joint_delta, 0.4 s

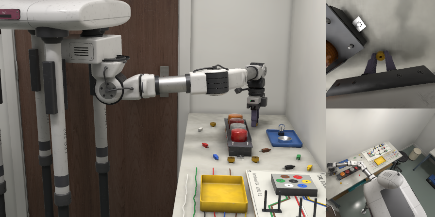R joints -12 94 -93 68 -86 89 -93, 686 451 876, 1 -2 -100, 12 99 -2, 23. Torso joints 606. Base. Camera 906 -1405 1389, -31 92 -24, 95 32 0

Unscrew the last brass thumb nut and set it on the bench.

R501499499502499499496513 B500500500
